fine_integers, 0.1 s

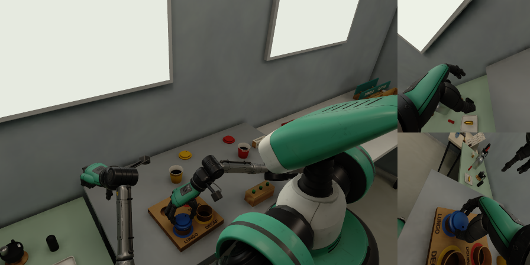R 380 86 83, 0 0 -100, 52 85 0, 47, tips 16 16 124, 24 78 125, 6 77 124, -10 43 56, -22 42 51. L 587 262 213, 34 3 -94, -94 -7 -34, 80, tips 15 1 124, 24 -94 125, 7 -94 125, -10 -40 66, -22 -39 59. Base. Camera -85 537 852, 56 -63 -54, -73 -68 3
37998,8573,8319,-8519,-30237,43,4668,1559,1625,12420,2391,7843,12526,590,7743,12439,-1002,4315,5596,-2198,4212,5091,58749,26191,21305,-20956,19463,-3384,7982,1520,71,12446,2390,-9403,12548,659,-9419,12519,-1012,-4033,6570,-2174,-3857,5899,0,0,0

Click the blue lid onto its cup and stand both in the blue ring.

38011,8554,8310,-8520,-30234,51,3206,1687,2841,12274,2263,7106,12466,588,7176,12336,-1025,4260,5579,-2121,4134,5159,58740,26195,21293,-20959,19465,-3374,7992,1527,61,12449,2386,-9404,12541,656,-9438,12520,-1016,-4035,6529,-2121,-3849,5886,-1,1,2
